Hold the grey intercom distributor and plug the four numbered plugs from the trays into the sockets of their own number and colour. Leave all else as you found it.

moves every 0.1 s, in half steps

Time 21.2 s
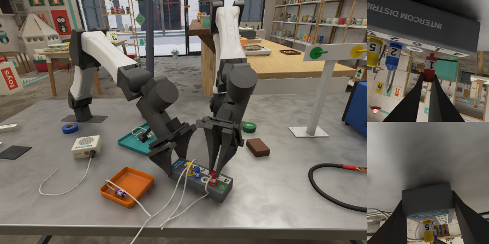C528 R490595358545582464562501579060 L514580339455551427585500448013

L533724727618488483500
L536736759631486481500
L539736776640486480500
L539730784643486480500
L538728786
L538726782641486481500
L534714763632488482500
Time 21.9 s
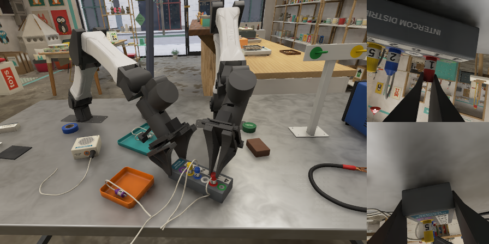C528 R490595358545582464562501579060 L514584340456554428586501449013

L525670691598490487500
L514614610560494494500
L504556551528496498500
L495506506501502502500
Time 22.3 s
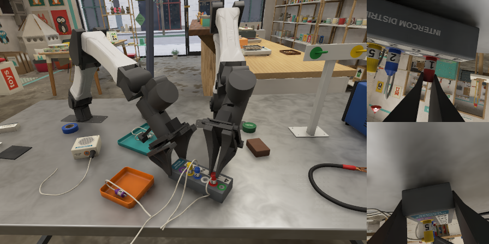C528 R490595358545582464562501579060 L513580339455549426585499448013

L494476485490502503500
L492456471480502502500
L496474481487502502500
L501496494496500501500
L500500497498500501500
hold
L498500497
hold
R501522504502500503515 L498500497498500501510
R499522506 L498500497498500501506
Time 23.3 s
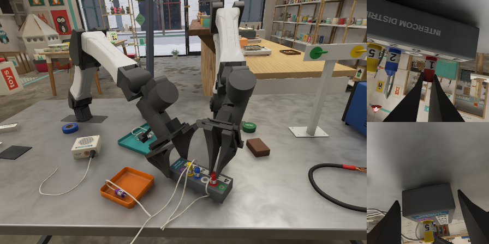C528 R490595358544582464562501578075 L513580339454549425585499448022

R499516506 L500498497
R496496508501498502500 L504488495497498500500
R492472513500496503500 L504478495496498501500
R482434527501484504500 L505472497496500501500
